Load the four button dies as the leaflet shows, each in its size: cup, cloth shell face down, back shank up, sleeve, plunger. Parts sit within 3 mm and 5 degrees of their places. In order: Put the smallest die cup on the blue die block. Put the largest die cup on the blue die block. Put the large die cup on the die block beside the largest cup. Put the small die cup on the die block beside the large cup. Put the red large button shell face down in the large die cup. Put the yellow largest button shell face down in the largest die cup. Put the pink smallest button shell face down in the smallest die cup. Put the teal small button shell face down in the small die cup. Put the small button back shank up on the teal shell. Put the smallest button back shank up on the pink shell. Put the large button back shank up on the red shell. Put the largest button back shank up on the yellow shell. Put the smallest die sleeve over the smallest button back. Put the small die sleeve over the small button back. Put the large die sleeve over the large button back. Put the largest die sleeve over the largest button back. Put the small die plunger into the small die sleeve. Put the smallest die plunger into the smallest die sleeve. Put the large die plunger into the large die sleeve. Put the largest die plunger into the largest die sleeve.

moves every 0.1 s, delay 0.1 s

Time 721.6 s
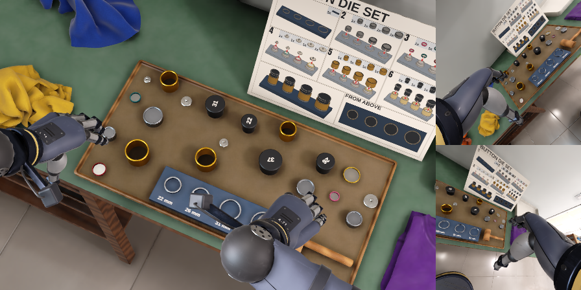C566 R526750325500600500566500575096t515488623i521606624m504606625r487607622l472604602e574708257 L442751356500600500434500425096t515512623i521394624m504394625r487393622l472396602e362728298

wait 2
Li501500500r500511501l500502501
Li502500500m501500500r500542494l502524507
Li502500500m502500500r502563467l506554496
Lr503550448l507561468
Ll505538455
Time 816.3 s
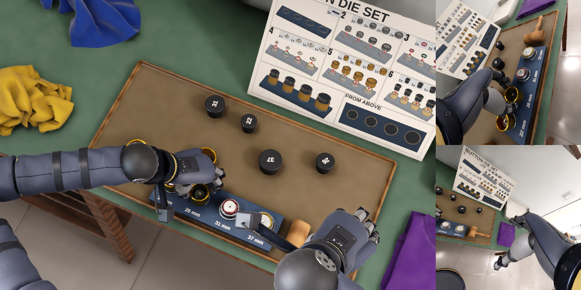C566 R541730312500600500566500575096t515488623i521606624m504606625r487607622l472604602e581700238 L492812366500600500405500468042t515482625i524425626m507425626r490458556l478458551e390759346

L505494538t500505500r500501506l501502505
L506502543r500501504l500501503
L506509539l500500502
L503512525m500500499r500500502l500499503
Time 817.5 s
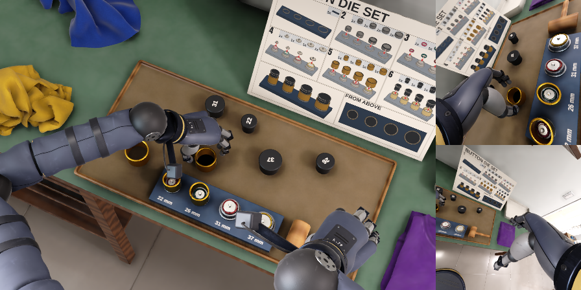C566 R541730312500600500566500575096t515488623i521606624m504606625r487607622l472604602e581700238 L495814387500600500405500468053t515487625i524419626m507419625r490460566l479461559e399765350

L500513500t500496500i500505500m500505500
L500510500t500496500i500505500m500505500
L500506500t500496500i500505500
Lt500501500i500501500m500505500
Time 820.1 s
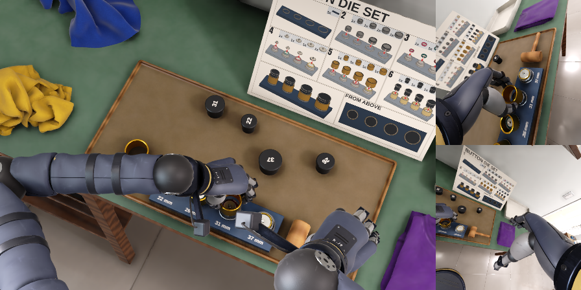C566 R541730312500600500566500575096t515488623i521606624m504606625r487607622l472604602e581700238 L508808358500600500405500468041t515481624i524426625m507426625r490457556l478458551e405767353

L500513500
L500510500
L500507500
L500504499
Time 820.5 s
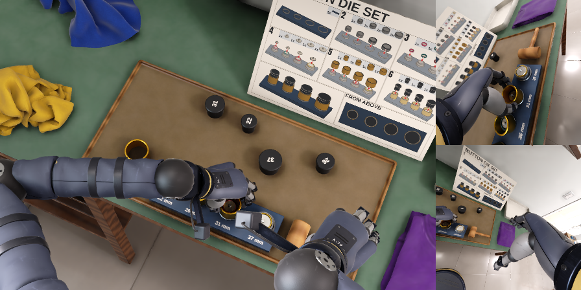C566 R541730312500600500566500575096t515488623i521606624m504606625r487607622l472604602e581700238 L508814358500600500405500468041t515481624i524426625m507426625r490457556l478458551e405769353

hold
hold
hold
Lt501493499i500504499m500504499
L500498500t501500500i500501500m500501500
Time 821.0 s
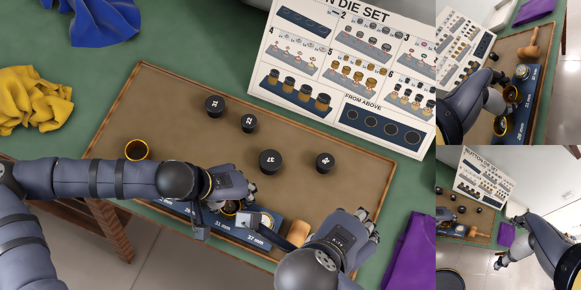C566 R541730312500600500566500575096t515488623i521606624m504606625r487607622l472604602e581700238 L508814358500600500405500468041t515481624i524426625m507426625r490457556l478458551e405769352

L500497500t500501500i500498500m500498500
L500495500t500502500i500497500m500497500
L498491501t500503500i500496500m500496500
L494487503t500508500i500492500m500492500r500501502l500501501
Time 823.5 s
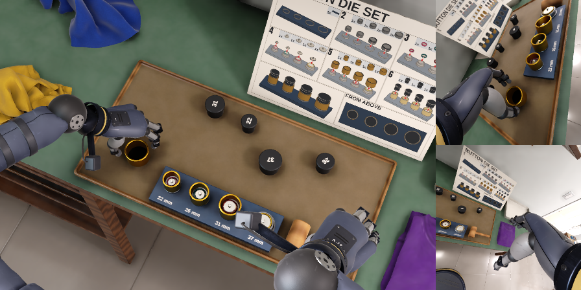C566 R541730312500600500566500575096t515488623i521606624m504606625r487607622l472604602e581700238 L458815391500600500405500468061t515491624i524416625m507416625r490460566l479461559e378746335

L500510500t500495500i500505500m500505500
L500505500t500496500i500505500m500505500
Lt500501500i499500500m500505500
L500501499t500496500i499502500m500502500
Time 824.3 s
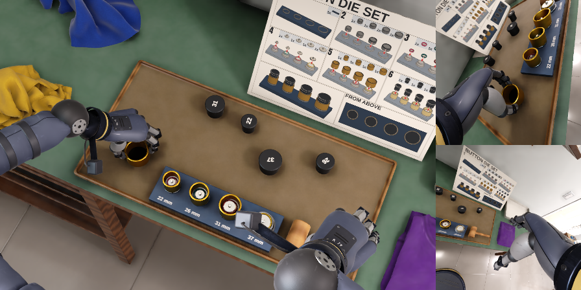C566 R541730312500600500566500575096t515488623i521606624m504606625r487607622l472604602e581700238 L458819391500600500405500468047t515484624i524422625m507422625r490460563l479461558e378747336

L506476497l501500497
L513467493r500500497
L525466486r500500497l500500498
L535472479l500500498
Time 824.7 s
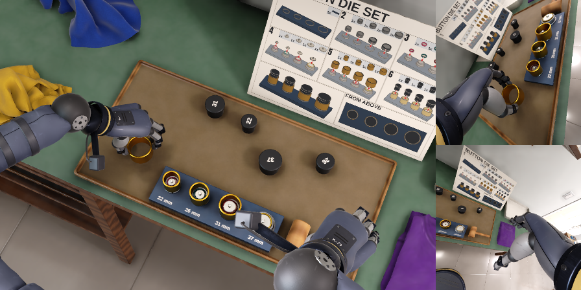C566 R541730312500600500566500575096t515488623i521606624m504606625r487607622l472604602e581700238 L462808389500600500405500468047t515485624i524423625m507423625r491460560l480461554e378746335

L541483475r499499497
L544491474
L545497473l500499499
L545499473e524519521
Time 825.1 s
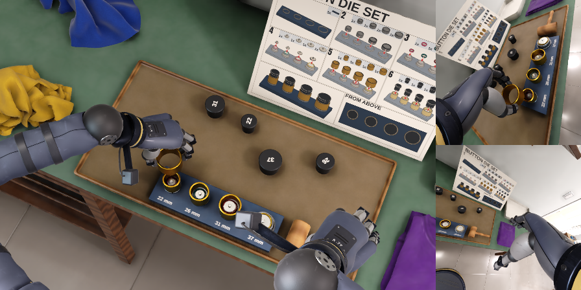C566 R541730312500600500566500575096t515488623i521606624m504606625r487607622l472604602e581700238 L479802378500600500405500468047t515485624i524423625m507423625r490459557l479461553e382751340

L546499473
L546499473r500499499l500499499
L545500472
L545500473
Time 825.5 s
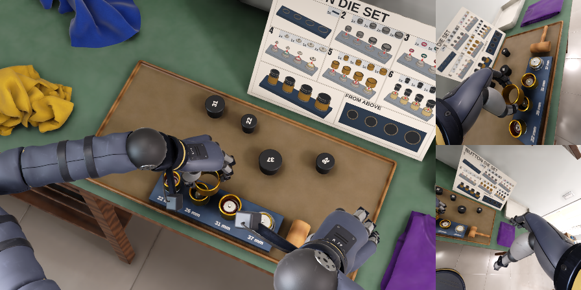C566 R541730312500600500566500575096t515488623i521606624m504606625r487607622l472604602e582700238 L501802365500600500405500468047t515485624i524423625m507423625r490458556l478459551e399762351

L545501473r500498499l500499499
L544503473e546515516
L539505476e541512512
L531508481
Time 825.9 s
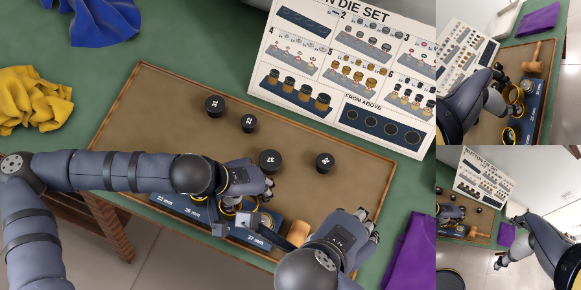C566 R541730312500600500566500575096t515488623i521606624m504606625r487607622l472604602e581700238 L518803354500600500405500468047t515485624i524423625m507423625r490457556l478458551e414769356

L518509488
L508508494
L502505498
hold
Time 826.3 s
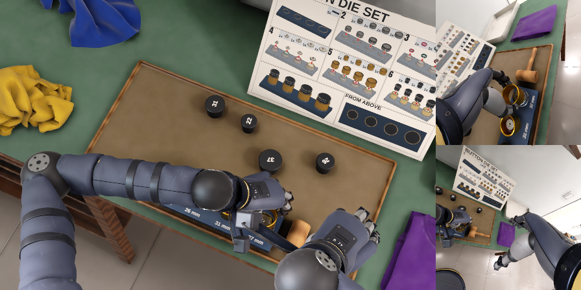C566 R541730312500600500566500575096t515488623i521606624m504606625r487607622l472604602e581700238 L525807350500600500405500468047t515485624i524423625m507423625r490457555l478458550e424773358

hold
hold
L500504501
L500509501
L499513500
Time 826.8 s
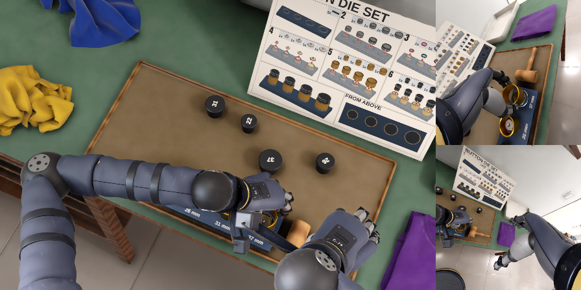C566 R541730312500600500566500575096t515488623i521606624m504606625r487607622l472604602e581700238 L525808350500600500405500468047t515485624i524423625m507423625r490457555l478458550e424774358

L499514500
L500511500
L500507500
hold
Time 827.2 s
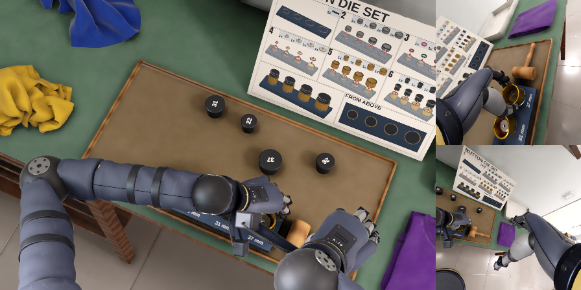C566 R541730312500600500566500575096t515488623i521606624m504606625r487607622l472604602e581700238 L525814350500600500405500468047t515485624i524423625m507423625r490457555l478458550e423776357

L500501500
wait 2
Lt500488498i500505499m499505499
L500499500t500496500i500502500m500502500
L500498500t500501500i500499500m500499500
L500495500t500502500i500498500m500498500
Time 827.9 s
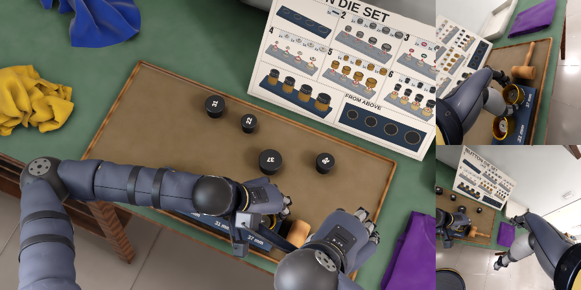C566 R541730312500600500566500575096t515488623i521606624m504606625r487607622l472604602e581700238 L525814350500600500405500468047t515485624i524422625m506423625r490457555l478458550e423776357

L500489500t500503500i500497500m500497500
L502483501t500504500i500496500m500496500
L507482506m500496500r500501501l500501501
L513484512t500502500r500501502l501503503
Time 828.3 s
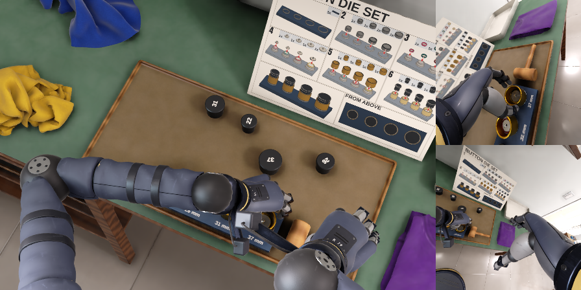C566 R541730312500600500566500575096t515488623i521606624m504606625r487607622l472604602e581700238 L525810351500600500405500468054t515488624i524419625m506419625r490457555l478458550e424774357

L522491522r500502506l500501504
L531497530r500501504l500501503
L537500535i500499500r500503504l501501505
L539501538r500501505l501501504
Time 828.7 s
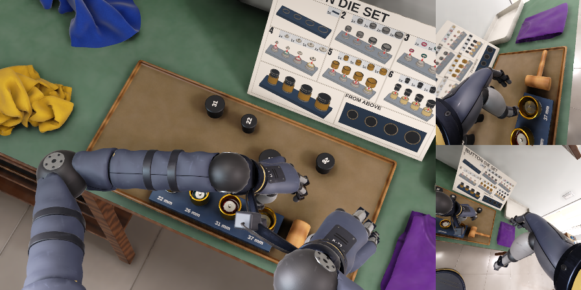C566 R541730312500600500566500575096t515488623i521606624m504606625r487607622l472604602e581700238 L536805361500600500405500468058t515490624i524417625m506417625r490459561l478460555e437774359

L540502539l501500504
L539505538t500499500r500499503l500500502e541495498
L535510534e537496496
L528514528
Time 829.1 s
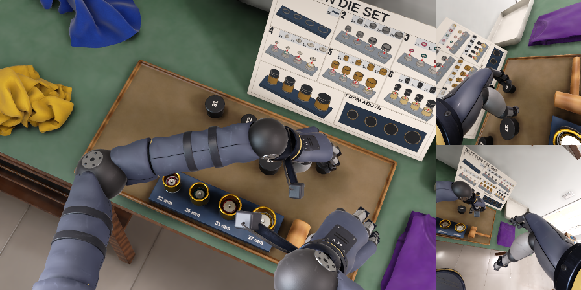C566 R541730312500600500566500575096t515488623i521606624m504606625r487607622l472604602e581700238 L552807375499600499405499469059t515490624i524416625m506417625r490460565l479461559e451773359

L517516517
L507513507
L501508502
hold
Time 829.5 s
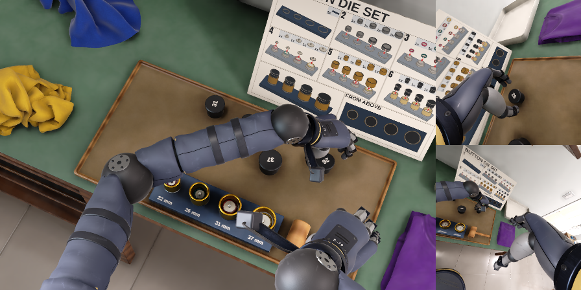C566 R541730312500600500566500575096t515488623i521606624m504606625r487607622l472604602e581700238 L560812383500600499405499468058t515490624i524416625m506417625r490460566l479461559e460773357

L500500500
hold
L500501500t500496500i500504500m500504500
L500506500t500495500i500505500m500505500
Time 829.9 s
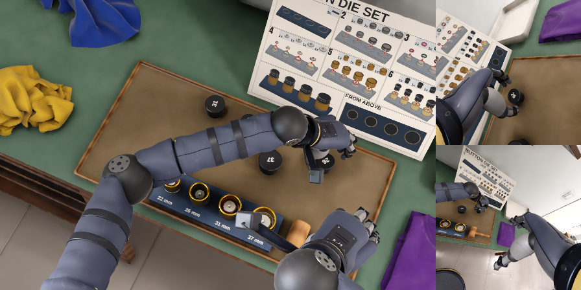C566 R541730312500600500566500575096t515488623i521606624m504606625r487607622l472604602e581700238 L560813383500600500405500468057t515489624i524417625m506418625r490460566l479461559e460774356

L500510500t500495500i500505500m500505500
L500511499t500496500i500505500m500505500
L500508500t500496500i500505500m500505500
L500504500t500496500i500505500m500505500
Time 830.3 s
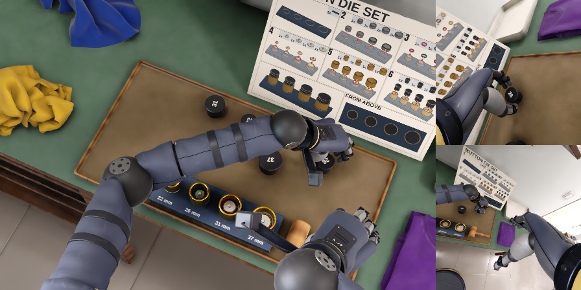C566 R541730312500600500566500575096t515488623i521606624m504606625r487607622l472604602e581700238 L560817383500600500405500468044t515483624i524424625m506424625r490460566l479461559e460776356

Lt500496500i500505500m500505500
Lt500496500i500505500m500505500
Lt500496500i500505500m500505500
L500499500t499500500i500505500m500501500
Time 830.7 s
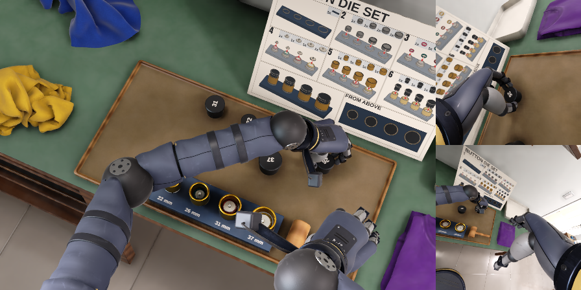C566 R541730312500600500566500575096t515488623i521606624m504606625r487607622l472604602e582700238 L560818383500600500405500468036t515480625i524429625m506429626r490460566l479461559e460776356

L499495500t500496499i499501499m500502499
L497488499t501490498i499503499m500504498r500500498l500499498
L489479497t502484497i499505499m500506498r500500497l501500497
L479473494i499506499l501499497
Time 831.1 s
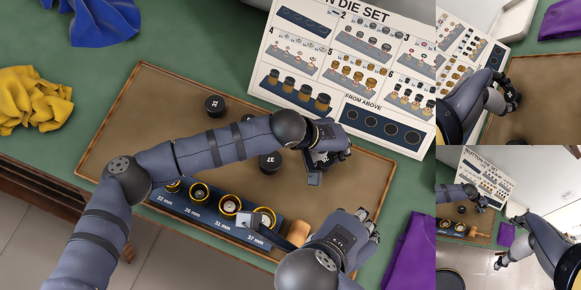C566 R541730312500600500566500575096t515488623i521606624m504606625r487607622l472604602e582700238 L558813383500600500405500468033t515479624i524430625m506430625r490460564l479461558e458774357

L468473490t501485497i499507499m500507498r500500497l501499498
L458478488i499508498m500508498r500500497l501500498e457492507
L452485487l500500498e452492505
L451490486r500500497l500500498
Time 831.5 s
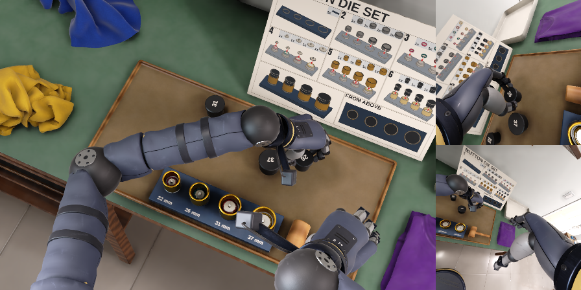C566 R541730312500600500566500575096t515488623i521606624m504606625r487607622l472604602e582700238 L544804379500600501405501468033t515478624i524430625m506430625r490460561l479460555e446772359

L451493485
L450495486r500499497l500499498
L449497486
L449499486
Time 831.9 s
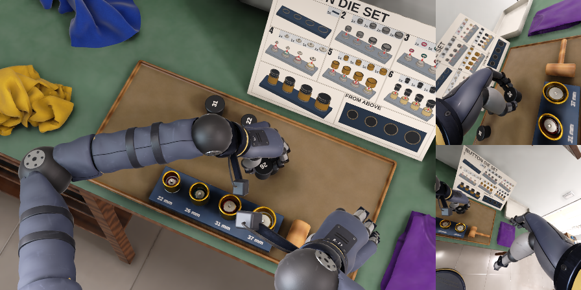C566 R541730312500600500566500575096t515488623i521606624m504606625r487607622l472604602e582700238 L520801373500600501405501468033t515478624i524431625m506431625r491459557l479459552e418768358

L450500485r499499499l500499499
L451501486
L457502488
L465503490r500499499l500500499
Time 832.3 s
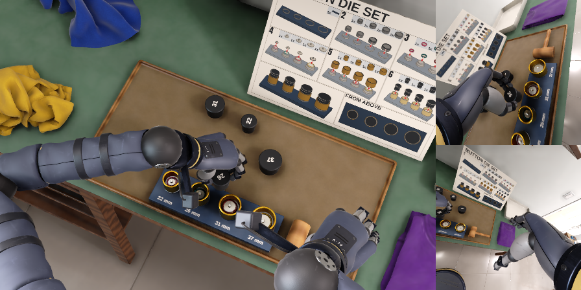C566 R541730312500600500566500575096t515488623i521606624m504606625r487607622l472604602e582700238 L499801367500600501405500468033t515478624i524431625m506431625r490458557l478458551e397762350

L477504493
L487504496
L495503498
hold
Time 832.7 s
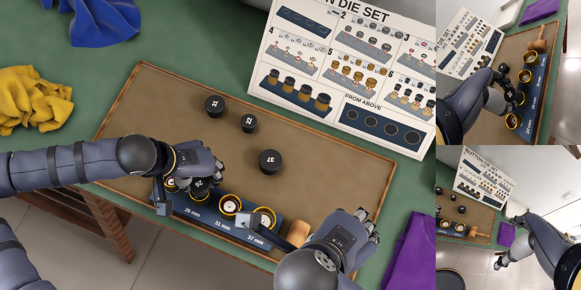C566 R541730312500600500566500575096t515488623i521606624m504606625r487607622l472604602e582700238 L492803365500600500405500468033t515478624i524431625m506431625r490457556l478458551e390758346

hold
hold
L500502500
L501505501
L501509500
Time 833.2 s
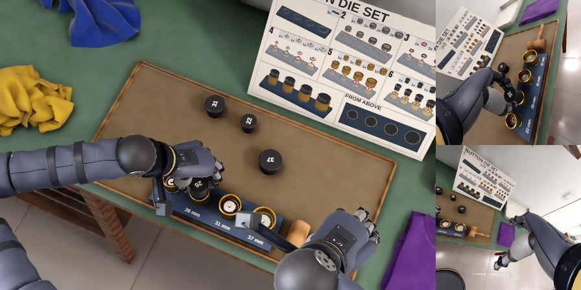C566 R541730312500600500566500575096t515488623i521606624m504606625r487607622l472604602e581700238 L492804365500600500405500468033t515478624i524431625m506431625r490457556l478458551e390758346

L500510500
L500509499
L500507500
L500504500
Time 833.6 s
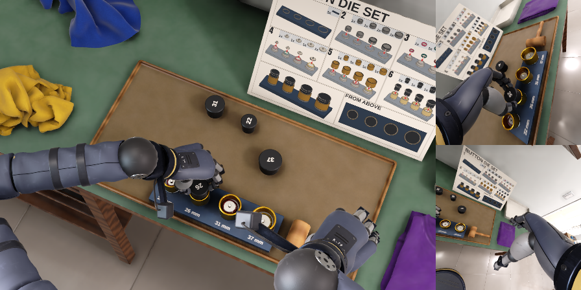C566 R541730312500600500566500575096t515488623i521606624m504606625r487607622l472604602e581700238 L492808365500600500405500468033t515478624i524431625m506431625r490457556l478458551e390759346

hold
hold
L500499499t500489498i500505499m500505498
L500498500t500496500i500502500m500502500
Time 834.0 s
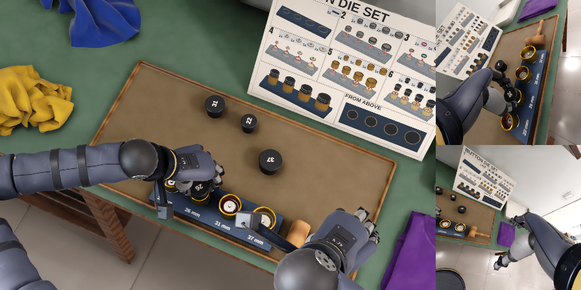C566 R541730312500600500566500575096t515488623i521606624m504606625r487607622l472604602e581700238 L492808365500600500405500468033t515478624i524431625m506431625r490457556l478458551e390759346

L500497500t500501500i500499500m500499500
L500496500t500502500i499498500m500498500
L501491501t500503500i500497500m500497500
L504485506t500504500i500496500m500496500
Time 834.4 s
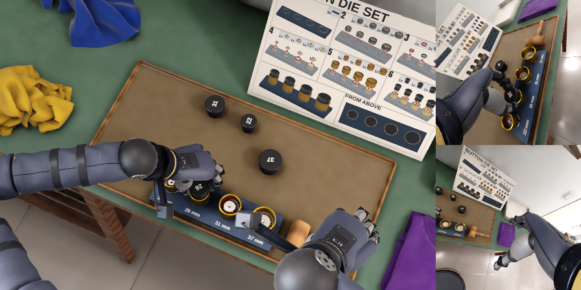C566 R541730312500600500566500575096t515488623i521606624m504606625r487607622l472604602e581700238 L492807365500600500405500468037t515481625i524429625m506429626r490457556l478458551e390758346

L512483519i500495500m500494500r500500503l500501504
L520484532t500502500r500501504l500501503
L526490541r500502507l501502505e534513519
L528497545i500499500r500501504l500500503e538511519
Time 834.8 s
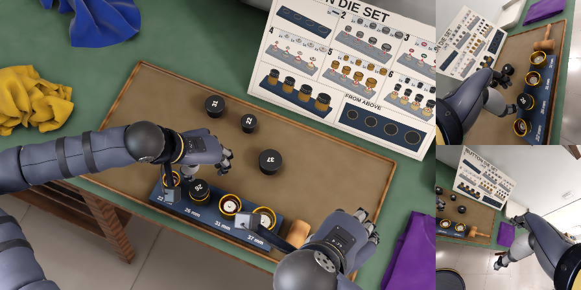C566 R541730312500600500566500575096t515488623i521606624m504606625r487607622l472604602e581700238 L499800375500600500405500468046t515484625i524424625m506423626r490458559l478459554e400763352

L528501546r500500504l500499503
L528503545r500500502l500500502
L528508544r500500502l500500502
L527515542t500499500r500500502
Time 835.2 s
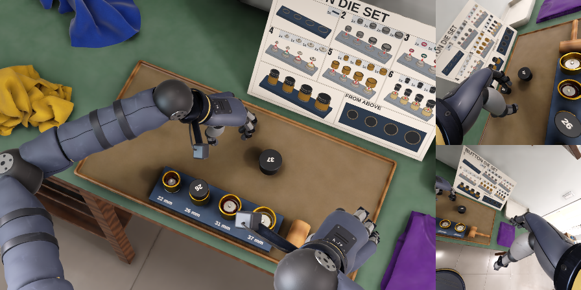C566 R541730312500600500566500575096t515488623i521606624m504606625r487607622l472604602e581700238 L511801395500600499405500468047t515484625i524423625m506422626r490459564l478460557e419767358

L521523534r500500502l501500501
L513528523r500501501l501501501
L506524512
L502516504
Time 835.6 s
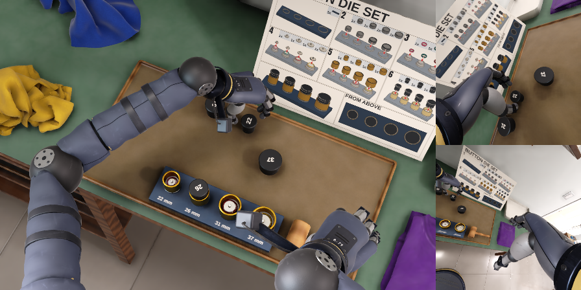C566 R541730312500600500566500575096t515488623i521606624m504606625r487607622l472604602e581700238 L519810407500600499405499468046t515484625i524423625m506422626r490460566l479460559e430771359

L500507501
hold
hold
hold
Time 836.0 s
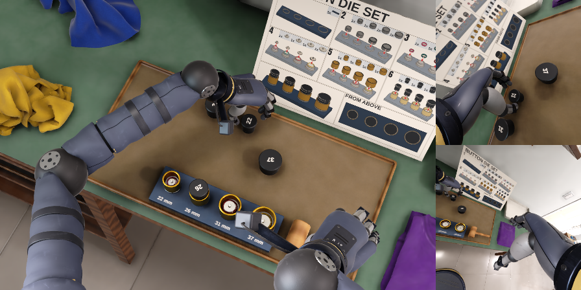C566 R541730312500600500566500575096t515488623i521606624m504606625r487607622l472604602e581700238 L520813408500600500405500468046t515484625i524423625m506422626r490460566l479461559e430772359

L500506500t500495500i500505500m500506500
L499511500
L499512499t500495500i500505500m500506500
L500508500t500495500i500505500m500506500
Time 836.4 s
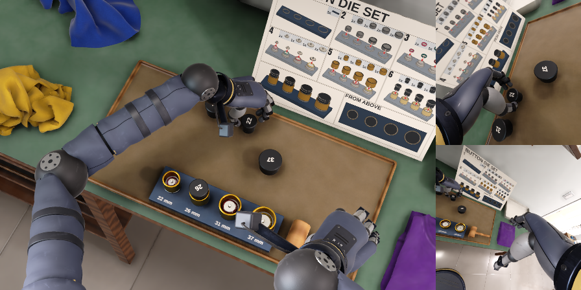C566 R541730312500600500566500575096t515488623i521606624m504606625r487607622l472604602e581700238 L519817408500600500405500468036t515479625i524428625m506428626r490460566l479461559e430774359

L500504500t500495500i500505500m500506500
Lt500495500i500505500m500506500
Lt500497499i500501500m500502499
Lt501491498i499503499m500504498r500500499l500500499
L500500500t501486496i499506498m500506497r500500497l500500497
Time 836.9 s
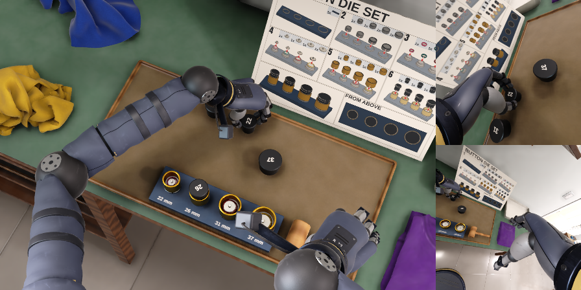C566 R541730312500600500566500575096t515488623i521606624m504606625r487607622l472604602e581700238 L519818408500600500405500468031t515477625i524431626m506432626r490460566l479461559e430774359

L500494499t501485496i499507498m500507497l501500497
L498486498t501485496i499508498m499508497r500500497
L490474491r500500497l501499498e484487501
L480467483l500500498
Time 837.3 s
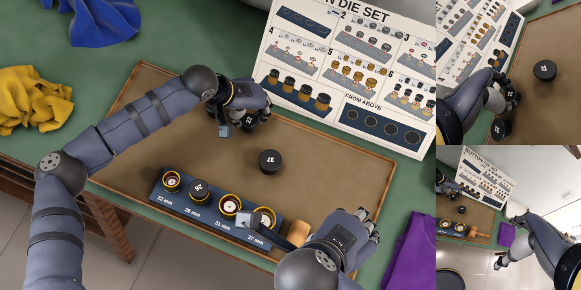C566 R541730312500600500566500575096t515488623i521606624m504606625r487607622l472604602e581700238 L519815408500600500405500468029t515476624i524431625m506432625r490460563l479461556e430773359

L469471474r500500497l500500498
L463478467r500500497l500500498
L459486463
L457491463r500499498l500499498
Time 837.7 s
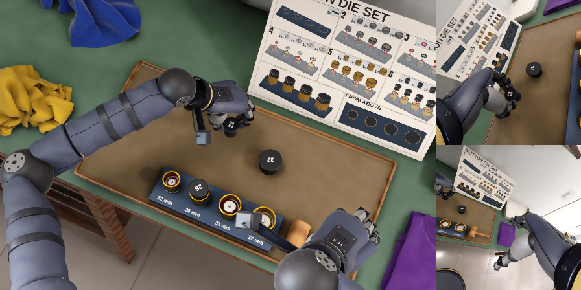C566 R541730312500600500566500575096t515488623i521606624m504606625r487607622l472604602e582700238 L507803398500600501405500468029t515475624i524431625m506432625r490460559l479460554e413767357

L457496462
L458498462
L461501465t500486497r499499499l500499499
L466503471
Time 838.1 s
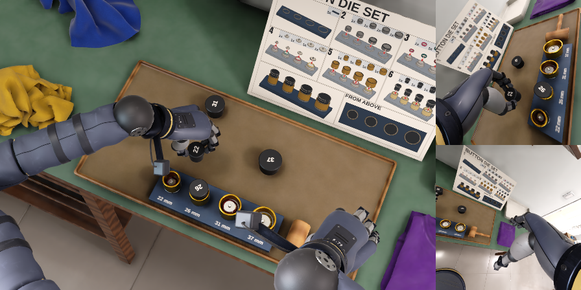C566 R541730312500600500566500575096t515488623i521606624m504606625r487607622l472604602e582700238 L488801382500600501405500468029t515475624i524431625m506432625r491459558l479459552e391758347

L477504480
L488505489r500499499
L495504495
hold
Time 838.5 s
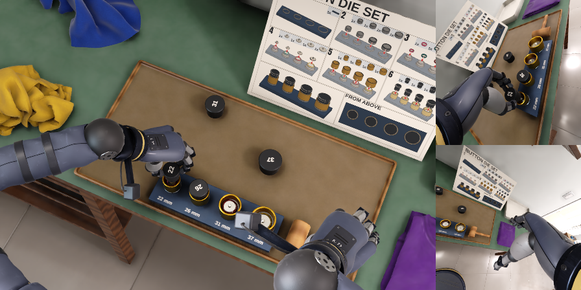C566 R541730312500600500566500575096t515488623i521606624m504606625r487607622l472604602e582700238 L478802373500600501405500468029t515476624i524432625m506432625r490459557l478458551e380749338

hold
hold
L501502501
L501505501
L500508500
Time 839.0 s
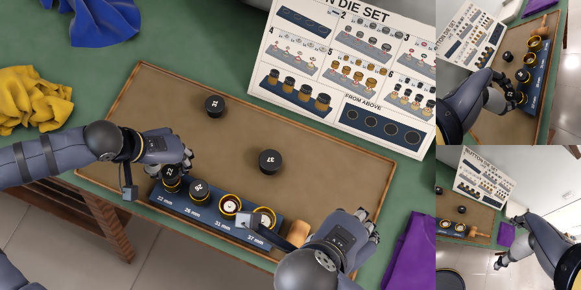C566 R541730312500600500566500575096t515488623i521606624m504606625r487607622l472604602e582700238 L477803372500600500405500468029t515476624i524432625m506432625r490458556l478458551e380748338

L500510500
L500509500
L500507500
L500504499
